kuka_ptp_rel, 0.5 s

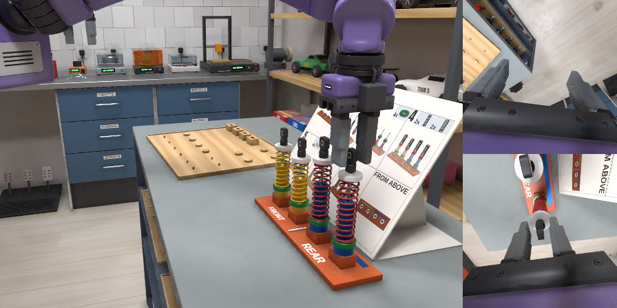R joints 129 57 -79 55 68 -81 53, 132 -824 1021, 0 0 -100, 75 -67 0, 32. L joints 155 13 23 102 -4 -72 49, 490 165 1153, 0 0 -100, 0 100 0, 94. Torso joints 838. Base. Camera -474 -966 1220, 82 48 -31, 50 -86 0

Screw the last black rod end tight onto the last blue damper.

R: PTP_REL {A1 4.95, A2 0.71, A3 0.57, A4 -0.48, A5 -6.34, A6 1.46, A7 -60.13}
L: PTP_REL {A1 -0.05, A2 -0.01, A3 0.00, A4 -0.05, A5 0.00, A6 -0.01, A7 -0.01}
